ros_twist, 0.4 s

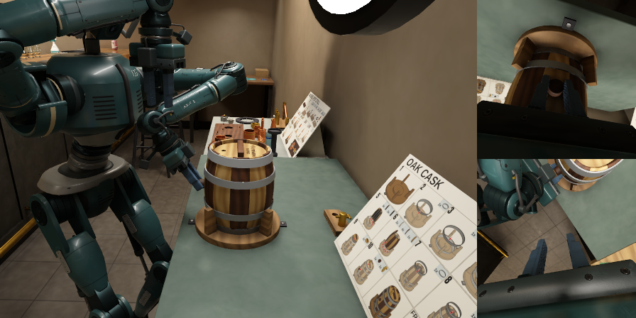R 372 -111 378, 0 1 -100, 99 12 0, 34. L 384 16 129, 50 29 -81, -52 86 -1, 24. Base. Camera 881 -670 531, -45 82 -36, 87 49 4

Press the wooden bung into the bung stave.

right_twist: {linear: {x: 0.000, y: 0.000, z: 0.000}, angular: {x: 0.00, y: 0.00, z: 0.00}}
right_gripper: {position: 0.034}
left_twist: {linear: {x: 0.006, y: 0.006, z: 0.000}, angular: {x: 0.01, y: -0.01, z: -0.01}}
left_gripper: {position: 0.044}
cmd_vel: {linear: {x: -0.001, y: 0.000}, angular: {z: -0.001}}
